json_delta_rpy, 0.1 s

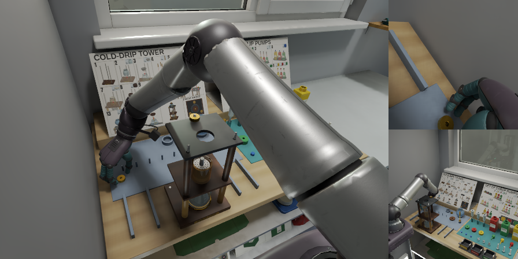R 575 236 829, 0 0 -100, -43 90 0, 35, tips 15 21 124, 24 71 125, 6 71 125, -10 40 66, -22 39 59. Base. Camera 93 226 1383, 69 -36 -63, -41 -91 6

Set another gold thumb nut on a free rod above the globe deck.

{"arm": {"position": {"x": -0.2, "y": 0.0, "z": -1.2}, "grip": 0.29, "index": {"index_x": 0.0, "index_y": -1.2, "index_z": 0.0}, "middle": {"middle_x": 0.0, "middle_y": -1.2, "middle_z": 0.0}}}
